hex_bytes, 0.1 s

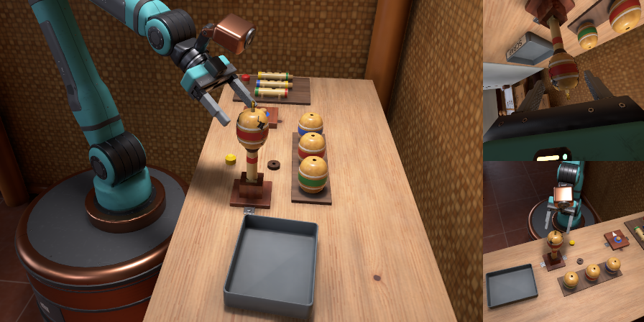R -8 412 785, 64 57 -52, 63 0 77, 78. Camera 616, 0 56 83, 100 0 0

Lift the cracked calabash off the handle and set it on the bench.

7FD8058988008008004B5
